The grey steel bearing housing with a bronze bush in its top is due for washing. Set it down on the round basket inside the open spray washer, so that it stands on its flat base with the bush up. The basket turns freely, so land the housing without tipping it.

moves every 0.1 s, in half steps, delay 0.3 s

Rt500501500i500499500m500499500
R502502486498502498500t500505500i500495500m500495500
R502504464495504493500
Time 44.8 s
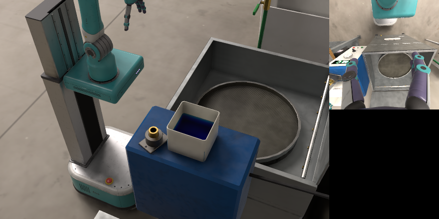C546 R464698560500600500543500590106t500437622i510562623m490562623e417677590

R501506434491506489500t500504500i500496500m500496500
R500510407488508483500t500504500i500496500m500496500
R500512393484510480500i500496500m500496500
R498512391484512480500t500503500
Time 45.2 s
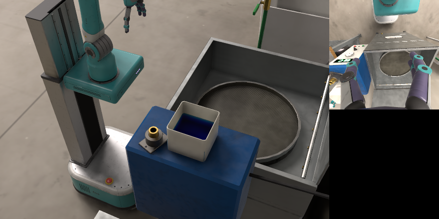C546 R464699555503600498544501590102t500441623i510558624m490558624e418677589

R496514389484512480500t500503501
R496516389482512480500t500512502i500491501m500491501
R496516389482512480500t500502500i500498500m500498500
R496516391482512480500t500509501i500492501m500492501
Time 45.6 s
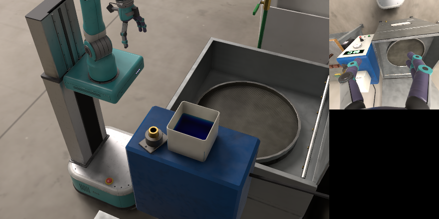C546 R465701533516598488551502586094t500445623i510553624m490553624e420677586

R496518389482512480500t500494498i500504499m500504499
R498520389482512480500
R498522391482512480500
R498524391482510480500
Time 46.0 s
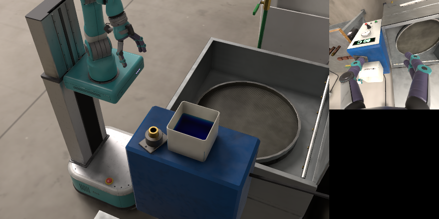C546 R465706506530592475559503581081t500452624i510548624m490548624e423679576

R502528392482510480500
R506532392482512480500i500501500m500501500
R509534400484512480500
R514538413486510482500
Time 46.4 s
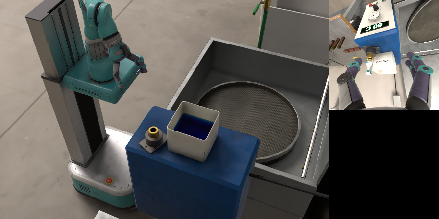C546 R465711483540583463565502576092t500446622i510552623m490552623e424682565

R516536433488508485500
R517530454489506489500
R513520473493504493500
hold
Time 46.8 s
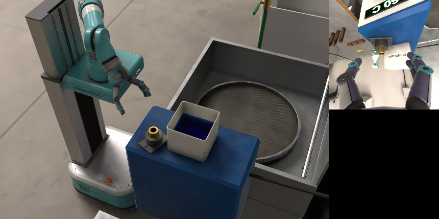C546 R468717466547575453570500571093t500446622i510553623m490553623e425685557

R502502498498502498500
hold
hold
R502502498t500502500i500499500m500499500
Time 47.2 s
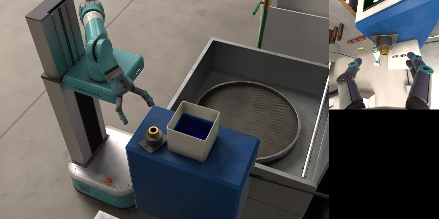C546 R470721461549571449572500569093t500445622i510553623m490553623e426687553

R509508491t500506500i500495500m500495500
R518514482
R529526473i500495500m500495500
R536536466t500502500i500495500m500495500
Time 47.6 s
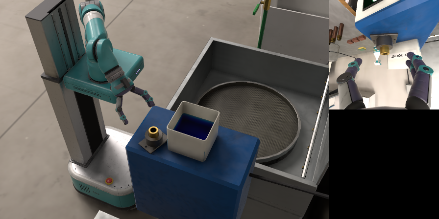C546 R471722460549571449572500569090t500447622i510552623m490552623e427687553

R534544464t500502500
R532548467t500502500i500497500m500497500
R523544474t500503500
R516534484i500497500m500497500
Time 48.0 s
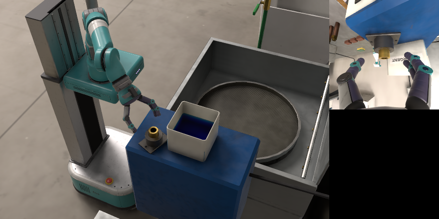C546 R477727455549571449572500569081t500451622i510547623m490547623e429691548

R509524491t500509501i500492500m500492500
R507516495t500501500i500498500m500498500
Ri500502500m500502500
hold
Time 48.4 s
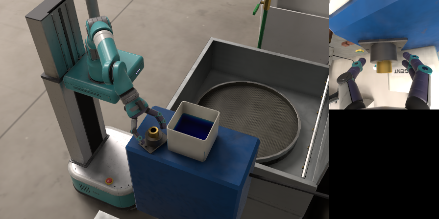C546 R481736450549571449572500569075t500454622i510544623m490544623e433697542

hold
hold
Rt500505500i500496500m500496500
Rt500513500i500488500m500488500
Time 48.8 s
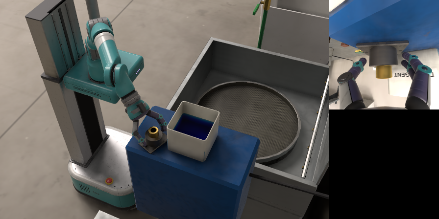C546 R482737450549571449572500569074t500455622i510544623m490544623e433697541

Ri500488500m500488500
Ri500488500m500488500
Rt500494500i500501500m500501500
Rt500502500i500496500m500497500
Rt500514498i500488498m500489498
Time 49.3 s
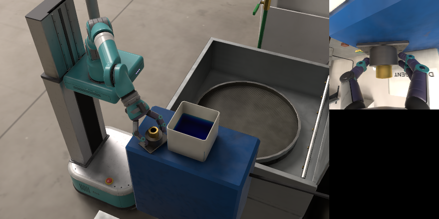C546 R482737449549571449572500569054t500465622i510533623m490533623e433697541

Rt500530493i500476495m500476495
hold
R500490500t500529492i500475494m500476494
R500480502
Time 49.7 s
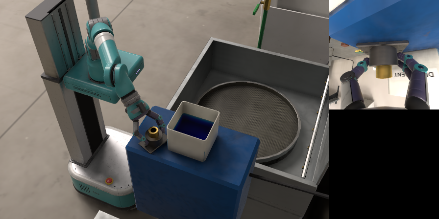C546 R482737449549571449572500569052t500465622i510532623m490531623e433697541

R499458510m500477494
R498440520
R497440530
R499458530
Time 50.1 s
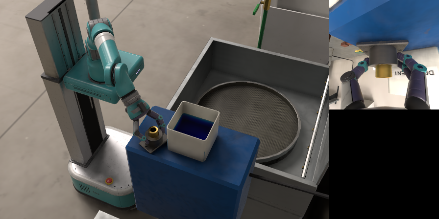C546 R482736449549571449572499569050t500465622i510530623m490530623e433698541

R500480520
hold
hold
R498494502
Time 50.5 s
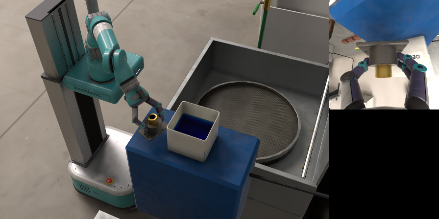C546 R482726454549571449573500569050t500465622i510530623m490530623e433694545

R499494506
R506494521
R514494540
R525494561500498500500
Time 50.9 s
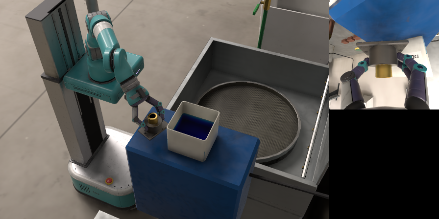C546 R482726455549571449572500569050t500465622i510530623m490530623e432693546

R535494578
R546498592
R553502599500498500500
R557506599
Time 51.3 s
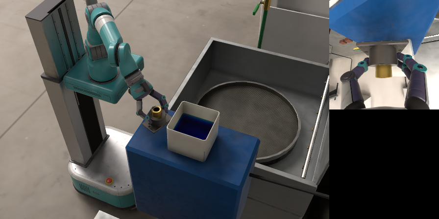C546 R486726464549571449572500569050t500465622i510530623m490530623e432689552

R561508598
R566512592502498500500
R571514588502496500500
R571518584
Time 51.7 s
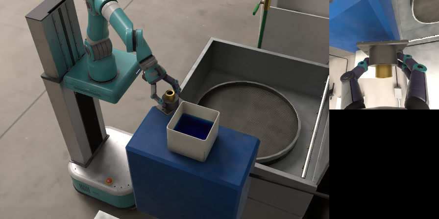C546 R497728484549570449572500570050t500465622i510530623m490530623e432682566

R573524581
R578530577500498500500
R580534573500496500500
R581538569
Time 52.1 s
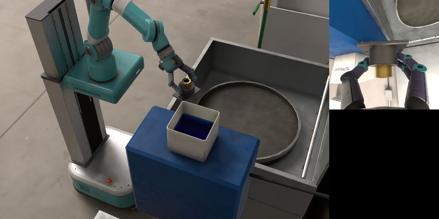C546 R514733505550571450571500571050t500465622i510530623m490530623e436681574

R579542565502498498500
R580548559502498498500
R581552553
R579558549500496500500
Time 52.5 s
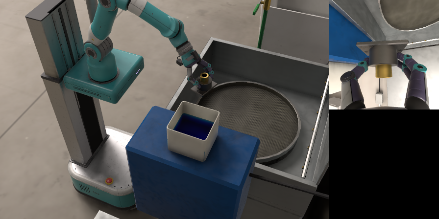C546 R532742520551571451569501572050t500465622i510530623m490530623e446684575

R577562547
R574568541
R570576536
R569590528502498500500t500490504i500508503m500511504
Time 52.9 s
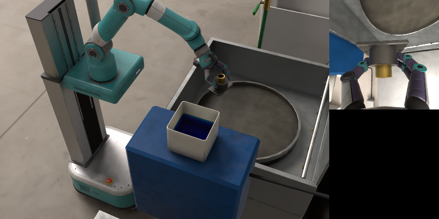C546 R549755531552571452568501573049t500466622i510530623m490529623e461692576

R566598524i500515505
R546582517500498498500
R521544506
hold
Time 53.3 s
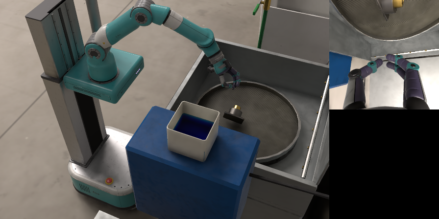C546 R564773538552571453567500574023t500481621i510519622m490519622e475706577

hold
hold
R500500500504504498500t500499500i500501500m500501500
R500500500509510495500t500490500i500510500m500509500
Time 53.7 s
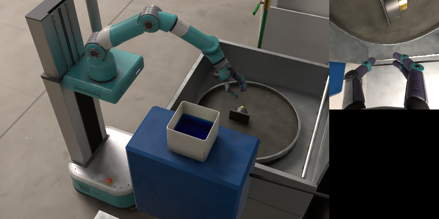C546 R567778539553570453567500574036t500474622i510525623m490525623e478710577

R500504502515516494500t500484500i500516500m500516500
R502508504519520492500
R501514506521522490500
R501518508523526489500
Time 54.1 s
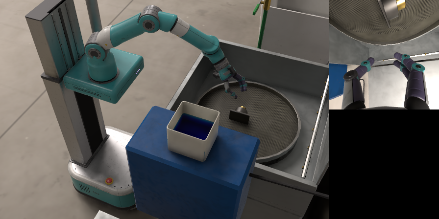C546 R567778539552572454571493570050t500467623i510532624m490532624e479711577

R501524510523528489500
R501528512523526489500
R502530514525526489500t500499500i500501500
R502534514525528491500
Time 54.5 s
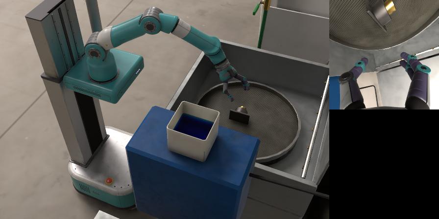C546 R567782541549575456582477553067t500459622i510540623m490540624e480713577

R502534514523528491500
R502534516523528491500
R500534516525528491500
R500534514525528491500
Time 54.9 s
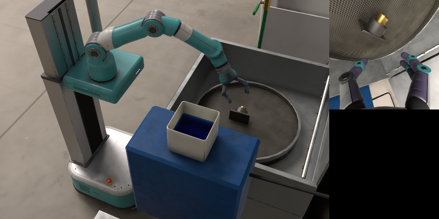C546 R568789544546579460588464530068t500458622i510541623m490541623e482717577

R503530512523528491500
R503530512523528491500
R501524510523528491500
R501520508523528493500
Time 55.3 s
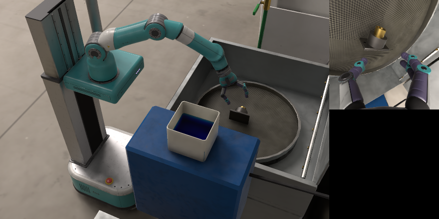C546 R568796547544583465589455504068t500458622i510541623m490541623e484721577

R499514506521526494500
R500510504519522494500
R500504502513516495500
R500502500508510497500
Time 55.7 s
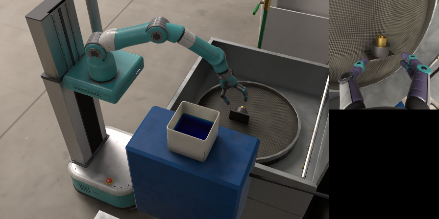C546 R568801549542586470585452480068t500458622i510541623m490541623e485724577

hold
R500500500502502498500
hold
hold
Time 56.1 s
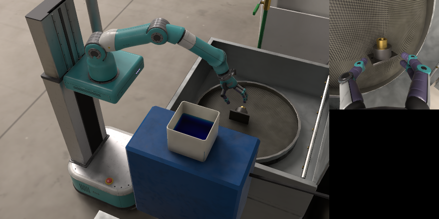C546 R568802550541587473581451467068t500458622i510541623m490541623e486725576

R505512494500500502500
R508526487502502504500
R514542481
R518552480502502502500
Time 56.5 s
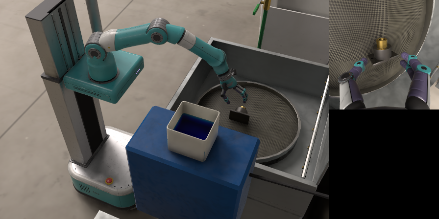C546 R568802550542587473581451466068t500458622i510541623m490541623e486725576

R518548482
R515538488500502500500
R511526493
R509516495
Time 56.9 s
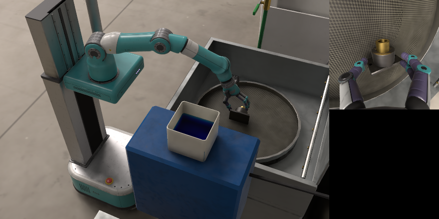C546 R571811546539588474581454464068t500458622i510541623m490541623e489736574

R504508496
hold
hold
hold
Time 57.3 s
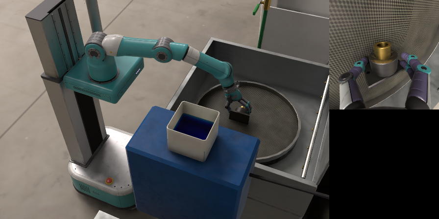C546 R573816544538588473581454464068t500458622i510541623m490541623e490746573

Rt500509500i500492500m500492500
Rt500512500i500488500m500489500
Ri500488500m500489500
Rt500496500i500497500m500497500
Rt500504499i500497499m500496499
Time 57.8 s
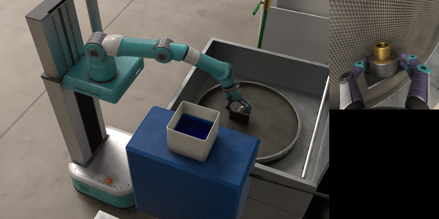C546 R573816544539588473581454464062t500462623i510538623m490538624e490747573

Rt500516497i500489498m500489498
Rt500527493i500480495m500480495
Rt500525494i500481496
R500494500t500529492i500476494m500475494
R500486500
R496478500500492500500
R488470501500480500500i500477495
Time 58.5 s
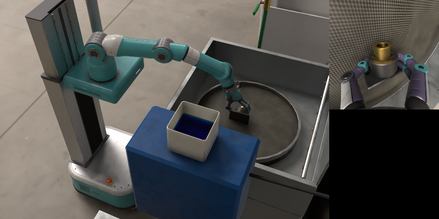C546 R573816544539588473581454464051t500466622i510531623m490532623e490747573

R484470500500472500500
R482478500498466500500
R482482500498464500500
R482484500500464500500
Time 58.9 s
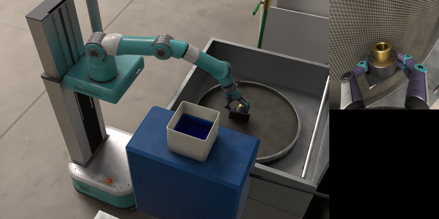C546 R572813545541588477584454472051t500465622i510530623m490530623e489742572

R482488500500464500500
R484494500500462500500m500478494
R484494500500462500500
R482494500500464500500
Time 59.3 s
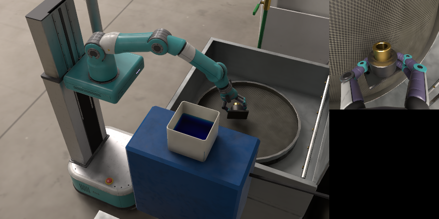C546 R569811545545588488589454495051t500465622i510530623m490530623e486733569

R482496498500464500500
R482498500500462500500
R484500500500466500500
R484502500500472500500
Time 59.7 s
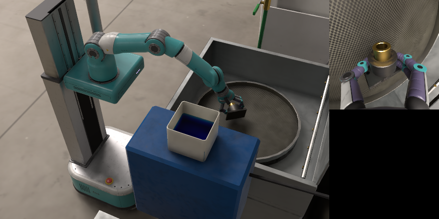C546 R565811545547588503586454521051t500465622i510530623m490530623e484730564

R488502499500482500500
R494498499
hold
hold
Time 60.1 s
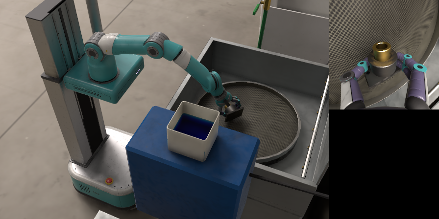C546 R563813545545588512580454538051t500465622i510530623m490530623e483731561

hold
hold
R498492500498500500500
hold
hold
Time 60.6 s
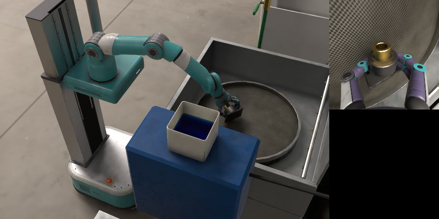C546 R562813545545588513580454539051t500465622i510530623m490530623e483732561

hold
R498500500491500495500
R498508502483500492500
R496510504481500492500
R498506502485500494500
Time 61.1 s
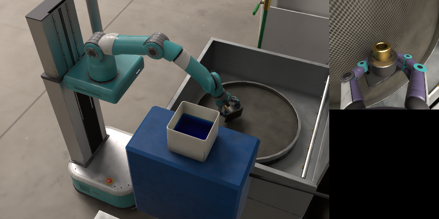C546 R563813545546588510579454540051t500465622i510530623m490530623e483731562

R498502502
R498504502t500523495i500483497m500483497
R498504500t500508499i500494499m500494499
Rt500499500i500501500m500501500
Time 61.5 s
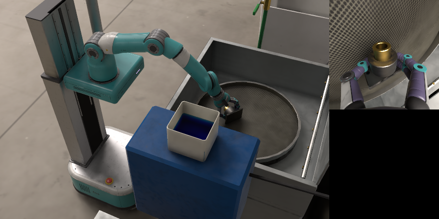C546 R563816546550587502577455545051t500465622i510530623m490530623e484729564

Rt500498500i500502500m500502500
Rt500497500i500503500m500503500
Rt500497500i500504500m500504500
Rt500490500i500512500m500512500
